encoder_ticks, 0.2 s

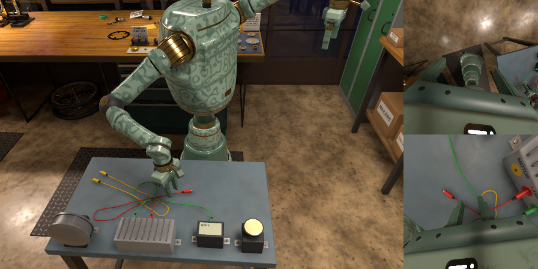R joints -44 45 38 114 85 -93 17, 218 -533 77, 15 0 -99, 8 -100 1, 32. L joints 126 20 -106 70 161 -120 88, 511 133 478, 0 0 -100, 0 -100 0, 110. Torso joints 434. Base. Camera 723 -1021 937, -45 61 -65, 83 56 -4
1550,2562,2483,3340,3020,987,2237,32,3487,2279,842,2839,3882,678,3050,110,434,0,0,2048

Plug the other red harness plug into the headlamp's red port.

1549,2569,2462,3360,3025,992,2154,32,3487,2279,842,2839,3882,678,3050,110,434,0,0,2048
